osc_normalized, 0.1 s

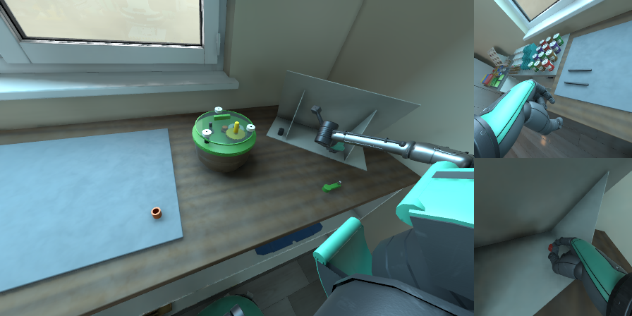R 391 -710 17, 37 -30 -88, -34 -92 17, 0, tips 33 78 95, 28 110 121, 5 40 64, -10 38 59, -22 38 54. L 389 429 212, -1 0 -100, -86 -51 1, 21, tips 15 -22 125, 15 -72 125, 7 -43 74, -10 -40 66, -22 -39 60. Base. Head -35 35. Camera 161 -50 449, 54 -47 -70, -56 -82 12

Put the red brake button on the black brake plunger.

[0.006, -0.019, -0.019, 0.000, 0.000, 0.000, 1.00, 0.000, 0.000, 0.000, 0.000, 0.000, 0.000, 0.000, 0.000, 0.000, 0.000, 0.000, 0.000, 0.000, 0.000, 0.000, 0.000, 0.000, 0.000, 0.000, 0.000, 0.000, 0.58, 0.000, 0.000, 0.000, 0.000, 0.000, 0.000, 0.000, 0.000, 0.000, 0.000, 0.000, 0.000, 0.000, 0.000, 0.000, 0.000, 0.000, 0.000, 0.000, 0.000]
